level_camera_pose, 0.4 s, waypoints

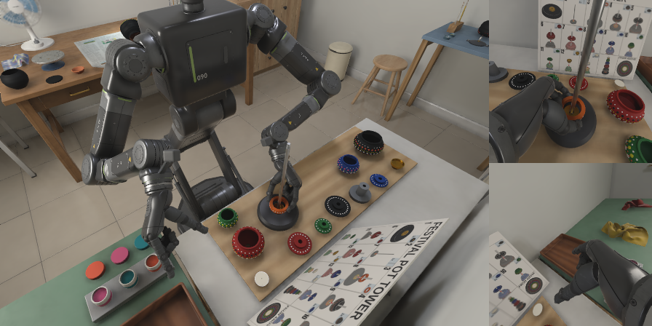R -126 522 237, 64 67 -38, -51 0 -86, 68, tips 15 -9 124, 15 103 125, 6 44 74, -10 40 66, -21 39 59. L 106 674 459, -36 74 -56, -84 1 54, 36, tips 15 -12 124, 15 -81 126, 6 -45 63, -10 -42 56, -22 -42 51. Base. Camera 1515, 0 73 68, 100 1 0
R469630309564567462449500414068t500500500i500500500m500500500r500500500l500500500 L527669365464574444416501554036t500500500i500500500m500500500r500500500l500500500 B500500500

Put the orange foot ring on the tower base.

Ri500499500 L527671365464574443416501554021t501485498i501515498m500501500l501501501
